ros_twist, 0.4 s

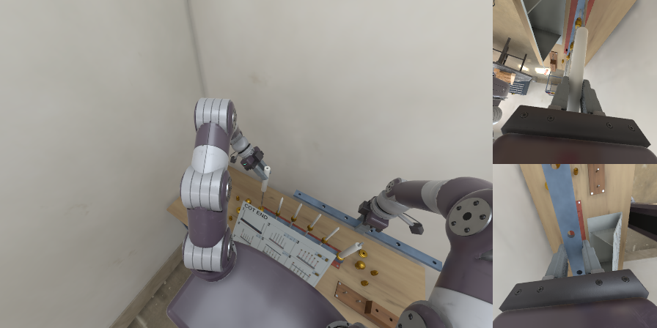R 434 -175 361, 0 0 -100, -100 1 0, 30. L 436 220 379, 5 -71 -70, 100 8 0, 25. Base. Camera 9 43 974, 55 36 -76, 55 -84 0

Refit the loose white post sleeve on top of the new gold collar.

right_twist: {linear: {x: 0.000, y: 0.000, z: 0.000}, angular: {x: 0.00, y: 0.00, z: 0.00}}
right_gripper: {position: 0.000}
left_twist: {linear: {x: -0.001, y: -0.001, z: -0.043}, angular: {x: 0.00, y: 0.00, z: 0.00}}
left_gripper: {position: 0.000}
cmd_vel: {linear: {x: 0.000, y: 0.000}, angular: {z: 0.000}}
